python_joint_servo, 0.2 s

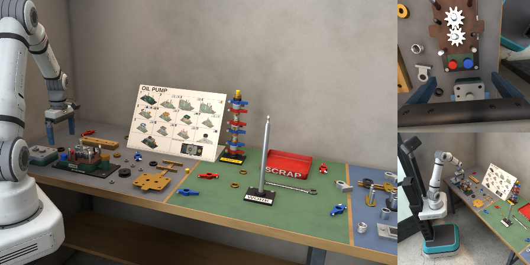R joints -53 27 110 1 42 -67, 357 396 920, -1 1 -100, -87 -49 0, 110. Torso joints 483. Base. Camera -112 -967 1459, 62 70 -35, 76 -65 3
arm.servo_j([-0.923, 0.475, 1.927, 0.014, 0.736, -1.175])
arm.gripper.move(0.110)
torso.move(0.483)
base.move(0.000, 0.000, 0.000)

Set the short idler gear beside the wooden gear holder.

arm.servo_j([-0.819, 0.421, 1.964, 0.006, 0.756, -1.273])
